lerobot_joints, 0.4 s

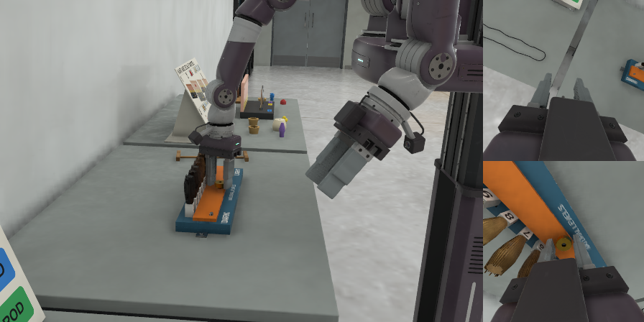R joints -25 77 14 67 -1 22 141, 462 2 51, 0 -1 -100, -91 41 0, 38. L joints 77 42 18 126 -56 -42 -8, 254 486 234, 60 15 -79, 26 -97 1, 46. Torso joints 893. Base. Camera 327 1191 474, 7 -95 -29, -100 -8 3
{"right_j1.pos": -25.4, "right_j2.pos": 77.2, "right_j3.pos": 13.9, "right_j4.pos": 67.2, "right_j5.pos": -0.8, "right_j6.pos": 21.8, "right_j7.pos": 140.6, "right_grip.pos": 40, "left_j1.pos": 77.2, "left_j2.pos": 42.5, "left_j3.pos": 17.6, "left_j4.pos": 126.2, "left_j5.pos": -56.2, "left_j6.pos": -41.6, "left_j7.pos": -8.0, "left_grip.pos": 49, "t1.pos": 893.3, "forward.pos": 0.0, "left.pos": 0.0, "turn_left.pos": 0.0}

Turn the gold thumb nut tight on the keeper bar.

{"right_j1.pos": -25.3, "right_j2.pos": 77.2, "right_j3.pos": 14.3, "right_j4.pos": 66.6, "right_j5.pos": 0.0, "right_j6.pos": 22.3, "right_j7.pos": 90.8, "right_grip.pos": 40, "left_j1.pos": 77.2, "left_j2.pos": 42.5, "left_j3.pos": 17.6, "left_j4.pos": 126.2, "left_j5.pos": -56.2, "left_j6.pos": -41.6, "left_j7.pos": -7.9, "left_grip.pos": 49, "t1.pos": 893.3, "forward.pos": 0.0, "left.pos": -0.1, "turn_left.pos": 0.0}
